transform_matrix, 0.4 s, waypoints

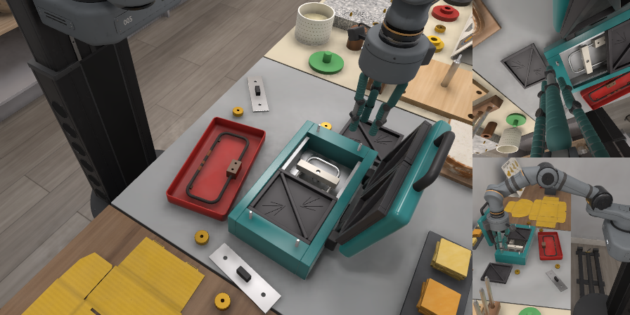R 678 90 118, 0 0 -100, 26 -96 0, 30. Base. Camera 748 -508 647, -35 54 -77, 84 55 1
matrix: 0.965 0.263 -0.005 0.678 0.263 -0.965 -0.002 0.090 -0.005 0.001 -1.000 0.118; gripper: 0.030
base: 0.000 0.000 0.000

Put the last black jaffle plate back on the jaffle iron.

matrix: 0.965 0.264 0.000 0.693 0.264 -0.965 0.000 0.165 0.000 0.000 -1.000 0.092
